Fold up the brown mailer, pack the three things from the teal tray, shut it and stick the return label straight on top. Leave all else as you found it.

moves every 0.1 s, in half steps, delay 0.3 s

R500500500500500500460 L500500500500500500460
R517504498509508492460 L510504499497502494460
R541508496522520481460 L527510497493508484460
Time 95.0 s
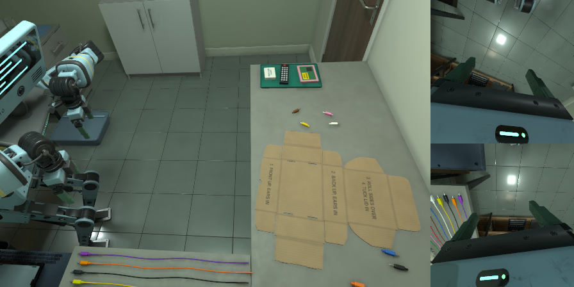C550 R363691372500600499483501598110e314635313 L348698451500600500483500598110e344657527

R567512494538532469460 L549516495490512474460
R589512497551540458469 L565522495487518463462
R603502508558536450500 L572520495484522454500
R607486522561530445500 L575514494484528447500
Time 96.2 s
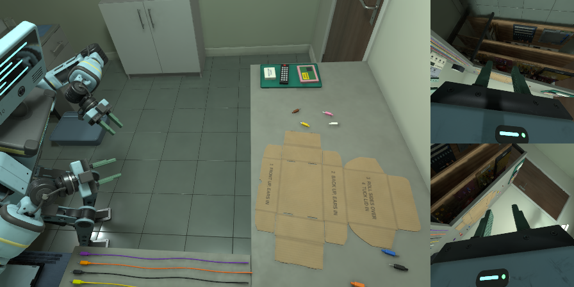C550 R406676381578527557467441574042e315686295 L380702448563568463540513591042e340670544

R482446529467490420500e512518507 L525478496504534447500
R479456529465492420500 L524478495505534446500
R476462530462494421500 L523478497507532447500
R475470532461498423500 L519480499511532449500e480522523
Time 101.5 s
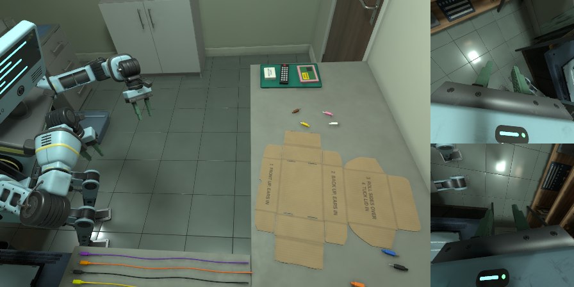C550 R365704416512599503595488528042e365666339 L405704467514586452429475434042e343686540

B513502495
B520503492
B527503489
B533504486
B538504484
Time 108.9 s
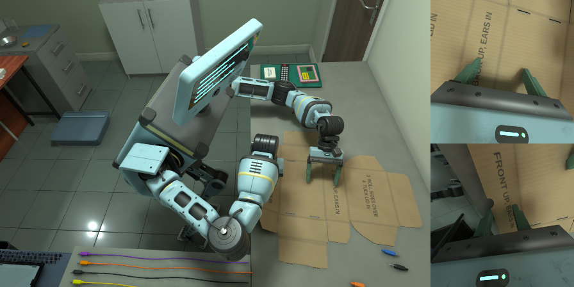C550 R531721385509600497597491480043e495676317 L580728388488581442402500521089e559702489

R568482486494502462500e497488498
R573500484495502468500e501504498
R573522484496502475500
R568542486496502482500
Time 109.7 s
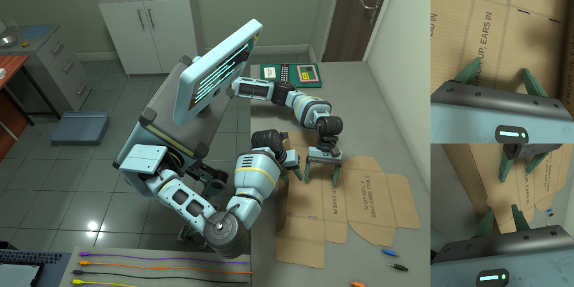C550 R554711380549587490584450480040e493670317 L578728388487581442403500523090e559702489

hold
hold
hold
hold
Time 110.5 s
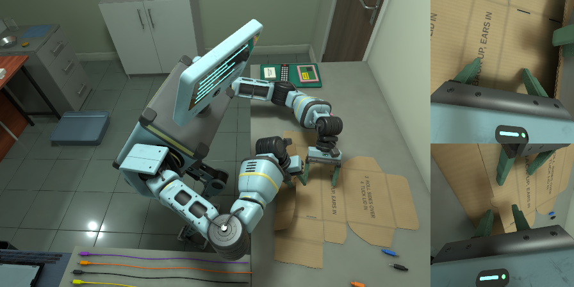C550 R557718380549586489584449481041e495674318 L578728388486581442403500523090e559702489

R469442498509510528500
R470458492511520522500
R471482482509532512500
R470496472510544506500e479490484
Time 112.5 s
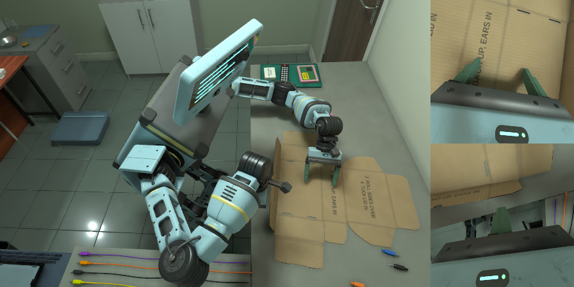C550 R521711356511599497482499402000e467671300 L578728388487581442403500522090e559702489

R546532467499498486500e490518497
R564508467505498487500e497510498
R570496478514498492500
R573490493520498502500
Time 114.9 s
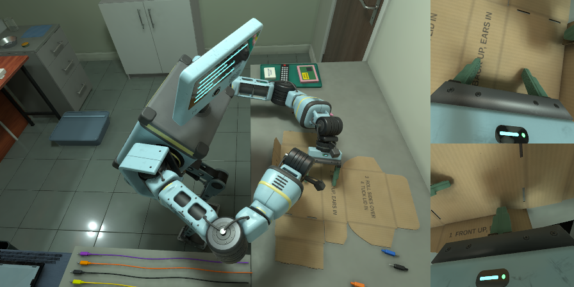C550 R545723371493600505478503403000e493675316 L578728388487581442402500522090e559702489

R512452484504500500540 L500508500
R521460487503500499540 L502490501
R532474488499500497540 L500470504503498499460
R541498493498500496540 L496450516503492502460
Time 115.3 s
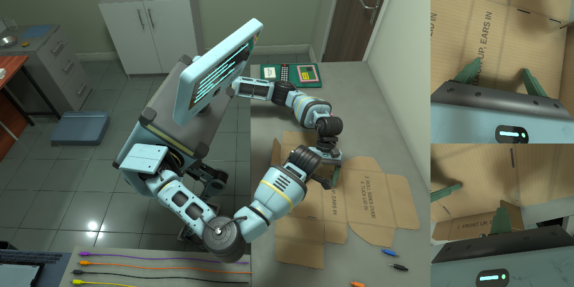C550 R548713367494599508478507403000e492672316 L578728388487581443402500522090e559702489

R546520501496500495540 L489446528507480504460
R546532503494500494540 L479450546514464508460
R545534502494500494532 L467454562519448511460
R545534502494500494500 L460454571523438513460
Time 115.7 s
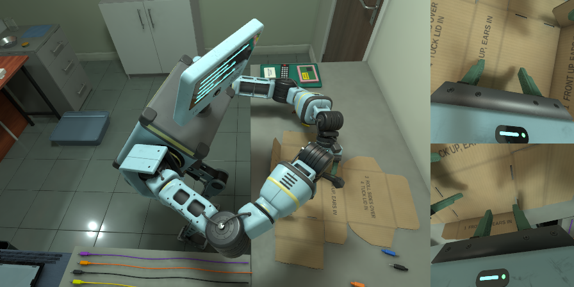C550 R555709365496600508478507403051e494669318 L577721390489583445402498518066e560698489

R545532502494500494500 L455452576523434516470
R545532502494500494500 L455452576525432516500
R543534501496500495500 L454456573525434516500
R536536502496500495500 L447468566523436516500
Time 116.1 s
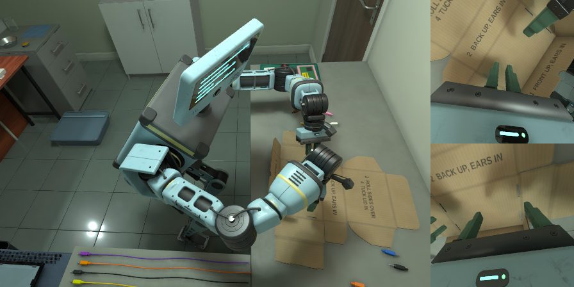C550 R565716365500600503478503403090e499672323 L570711404502590456403491477008e561690499

R525534500 L435480558521438512500e497460510
R513534501 L420494552520440509500e494448506
R504530500e502508501 L411506544518442508500e492442502
R500522500 L415512537515446506500e496454495
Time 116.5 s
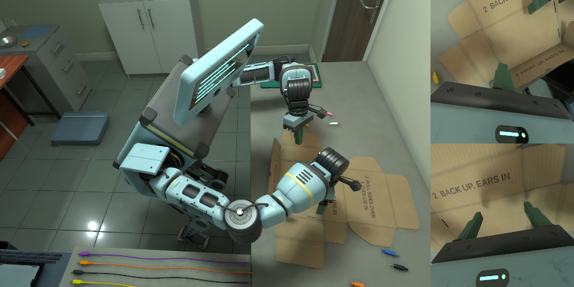C550 R573724366503600500478500402090e504675329 L559703419509596474426489433000e560680504

R500516500 L425514531512452507500e493460489
R500516500 L440532528510462506500e494468499
R500512500 L456554526509470505500e498492496
R500512500 L478580519505484503500e508528502
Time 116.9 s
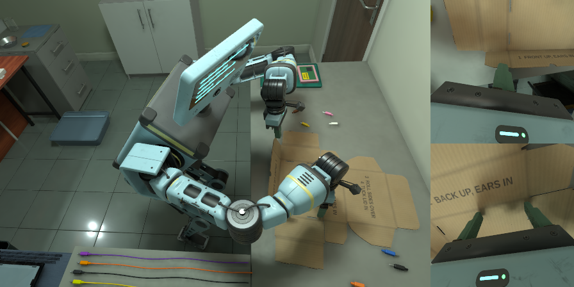C550 R574729366503600499478500402090e505677330 L541704428512599491460496408000e559669504

R502512501 L496590511
R500516500 L505580507
R500520500 L504554505
R500522500 L502530501
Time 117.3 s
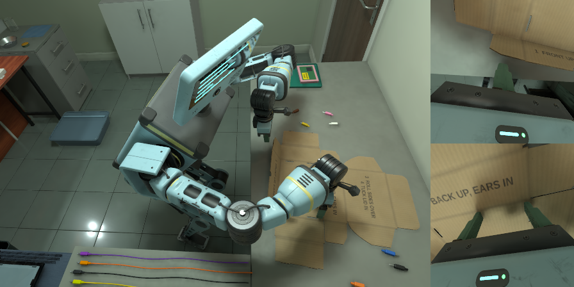C550 R574731366503600499478500402090e505678329 L534718433511599498478500403000e559668504

L502510501
hold
L503500499
hold
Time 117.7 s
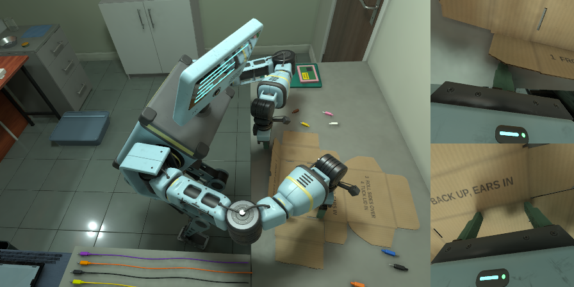C550 R574731366504600499478500402090e505678329 L534727434510599497477500403000e560676505

hold
L504500498
hold
L504502498
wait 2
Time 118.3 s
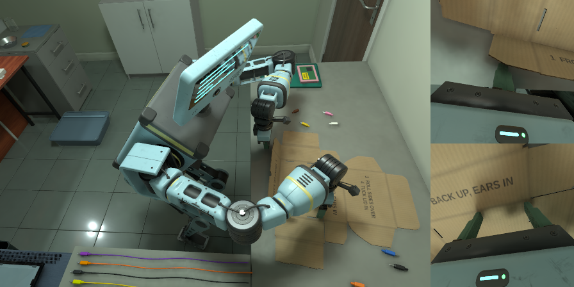C550 R574731366504600499478500402090e505678330 L534727434510599497477500403000e560676506

hold
R500524500 L527496501498498495500
L551492503499498490500
R500526500 L565490502497500489500
L570490498494502490500
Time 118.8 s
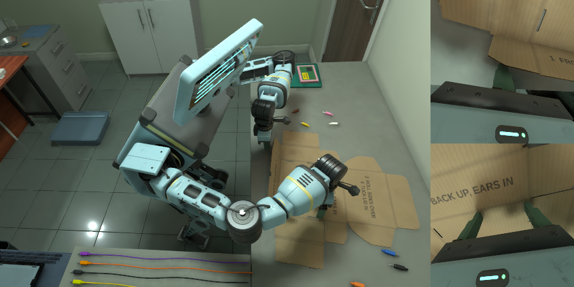C550 R574731366504600499478500402090e505678330 L535727434511599497477500403000e560676505

L569492491487502499500e494504540
L566494480481502510500
L561492465483502518500
L548490451489502524500
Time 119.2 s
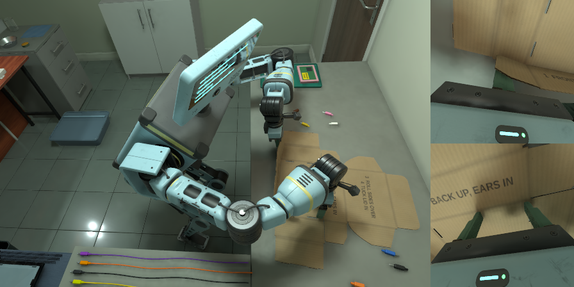C550 R574731366504600499478500402090e505678330 L548725434518598493477498403000e559676511

L530490439496502523500
L513492432503502523500
L498500430511500518500
L485508434516500512500
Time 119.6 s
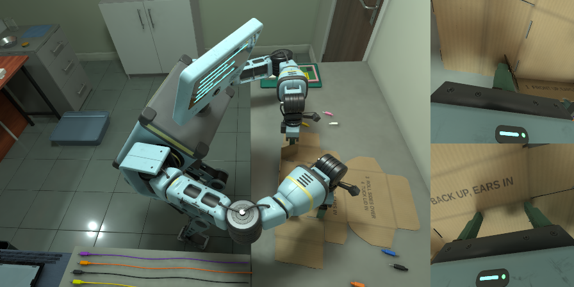C550 R574731366504600499477500403090e505678330 L560723426503598483477484404000e559679513

L469516441518500505500
L460518450518500501500
L460518466513500501500
L464516478509500500500
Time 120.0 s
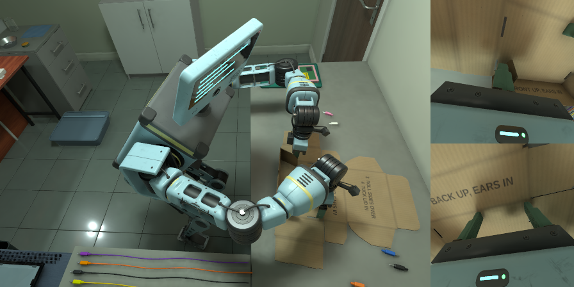C550 R574731366504600499477500403090e505678330 L558723411492599492478490403000e561678495

L479510488
L493504496
hold
L504500500
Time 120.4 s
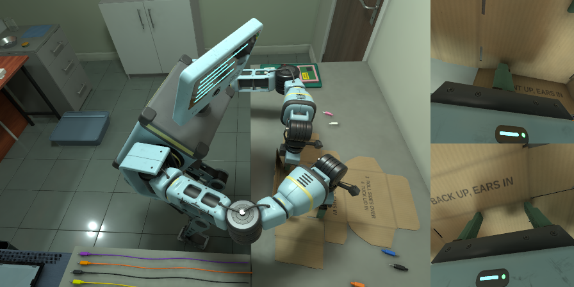C550 R574731366504600499478500403090e505678330 L549726405491600501478499402000e559678481

L514486503497502501500e501486507
L527470509496500500500
L533450514494500499500
L532436516493500501500
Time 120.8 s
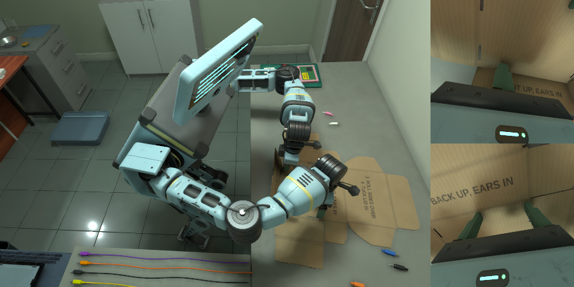C550 R574731366504600499478500403090e505678330 L549726405491600501478499402000e559678481

L526428515492500502500
L520432514495500502500
L513446510497500501500
L509462508497500501500
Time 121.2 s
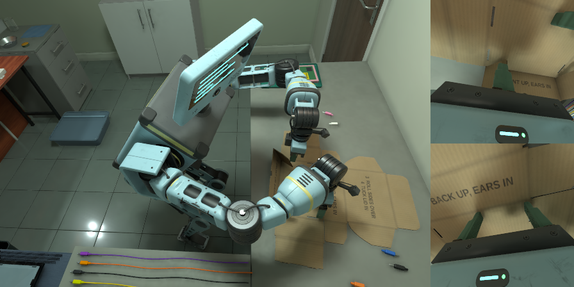C550 R574731366504600499478500403090e505678330 L556714408492600496478494403000e559673485

L505484503
L504496500
hold
hold
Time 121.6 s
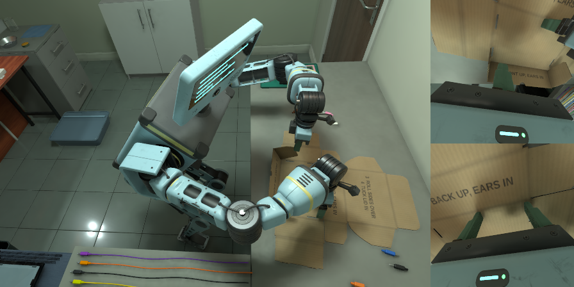C550 R574731366504600499478500403090e505678330 L558703410491599492478491403000e559668488

hold
hold
hold
L503504499
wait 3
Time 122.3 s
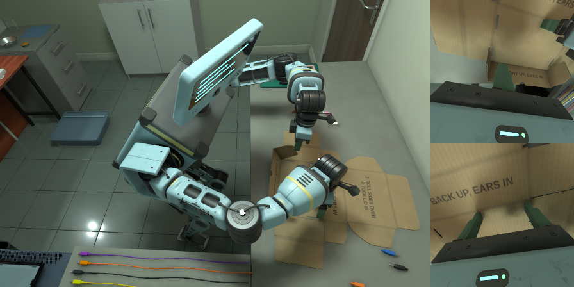C550 R574731366504600499478500403090e505678330 L558703410491599493478491403000e559668489

L525504512504498498500
L549506528506498494500
L570512539508500491500
L582518542508500491540
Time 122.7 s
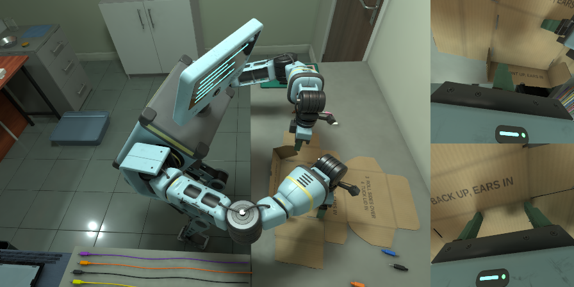C550 R574731366504600499478500403090e505678330 L558704411491599493478491403000e559668489

L589528538504498493540
L589538530498498495534
L585548520494500499500
L583554512493500501500
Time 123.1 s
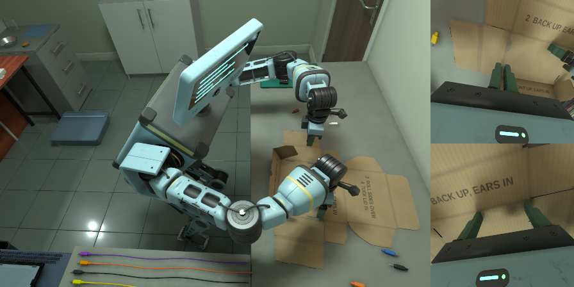C550 R574731366504600499478500403090e505678330 L574706419498600498479497402015e559668493

L579558510492500502500
L571558508491500500500
L546558503494500499500
L518552496
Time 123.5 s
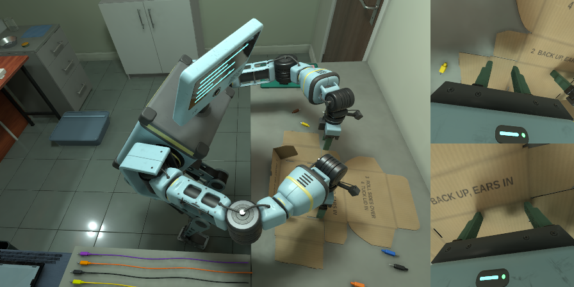C550 R574731366504600499478500403090e505678330 L592717423498600493479493402042e560674495

L504536493
L502524497500500500500
L501518498
L503518499
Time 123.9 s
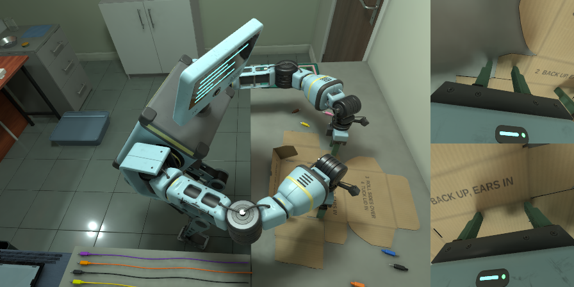C550 R574731366504600499478500403090e505678330 L599728424498599490479490403042e561681495

hold
L503512499
hold
hold
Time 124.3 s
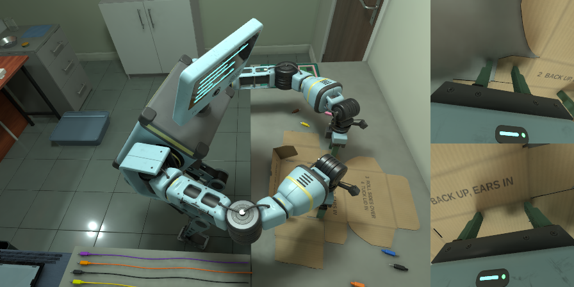C550 R574731366504600499478500403090e505678330 L599730424498599490479490403042e561683494

L501510489
R500528500 L500510479
R500528504 L500510472
R501528507 L498510471
hold
